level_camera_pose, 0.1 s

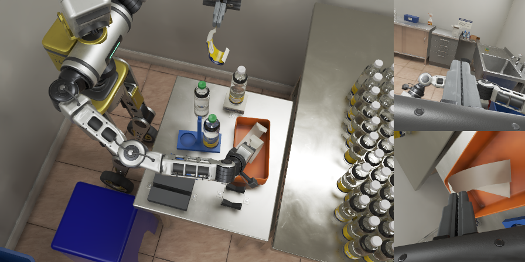R 192 1238 505, 50 64 58, -42 77 -49, 1. L 57 827 729, -20 0 -98, -98 0 20, 0. Base. Camera 1393, 0 90 43, 100 0 0
R548809376550564558458577451001 L514707432480500402402500520000 B500500500

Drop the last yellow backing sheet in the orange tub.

R549815380550564558458577451000
